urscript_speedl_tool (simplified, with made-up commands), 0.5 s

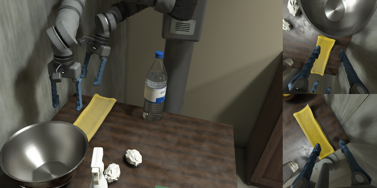R -186 585 994, -24 94 -25, -80 -5 60, 70. L -227 558 757, -1 100 -4, -99 -1 16, 70. Camera 1464, 4 55 84, 100 -7 0

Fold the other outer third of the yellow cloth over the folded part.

right: speedl(in_tool([0.002, -0.001, -0.001, 0.00, 0.00, 0.00]), a=5)
right: rq_move(112)
left: speedl(in_tool([-0.001, -0.004, -0.004, 0.00, -0.01, 0.00]), a=5)
left: rq_move(112)
